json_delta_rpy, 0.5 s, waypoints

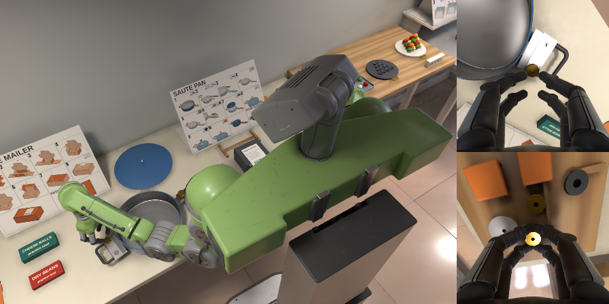R 420 -559 843, 0 0 -100, 99 -16 0, 0, tips 19 -6 147, 18 7 147, -18 7 147, -18 -6 147. L 452 507 918, 0 0 -100, -67 74 0, 18, tips 19 16 147, 18 -17 147, -18 -17 147, -18 17 146. Base. Camera -282 346 2041, 57 -28 -77, -48 -88 -3

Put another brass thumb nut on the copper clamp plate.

{"right": {"position": {"x": -0.1, "y": -0.2, "z": 18.3}, "thumb": {"thumb_x": 0.0, "thumb_y": 12.7, "thumb_z": -5.7}, "index": {"index_x": 0.0, "index_y": -18.5, "index_z": -9.6}, "middle": {"middle_x": 0.0, "middle_y": -17.5, "middle_z": -8.5}, "ring": {"ring_x": 0.0, "ring_y": 17.4, "ring_z": -8.5}}, "left": {"position": {"x": 0.0, "y": 0.0, "z": 0.1}, "thumb": {"thumb_x": -0.4, "thumb_y": 0.9, "thumb_z": -0.5}, "index": {"index_x": 0.0, "index_y": 0.1, "index_z": 0.0}, "middle": {"middle_x": 0.0, "middle_y": 0.0, "middle_z": -0.8}, "ring": {"ring_x": 0.0, "ring_y": 0.1, "ring_z": 0.0}}, "base": {"forward": -0.1, "left": -0.2, "turn_left": 0.0}}
